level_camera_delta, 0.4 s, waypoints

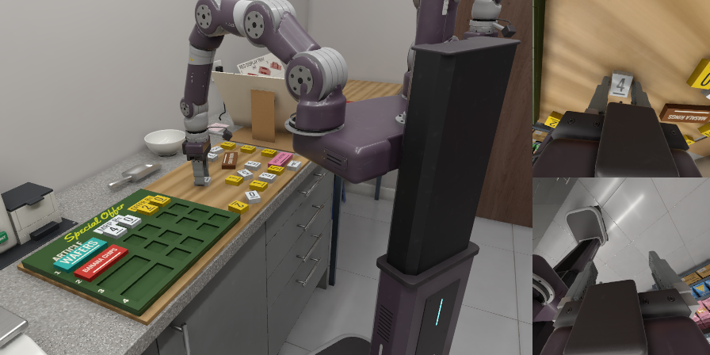R 607 270 1215, 0 100 0, 85 0 53, 94. L -207 546 1122, 1 100 0, 13 0 99, 41. Base. Camera 1493, -1 44 90, 100 2 0

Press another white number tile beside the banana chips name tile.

R500500500 L500504500500500501460 B501500500
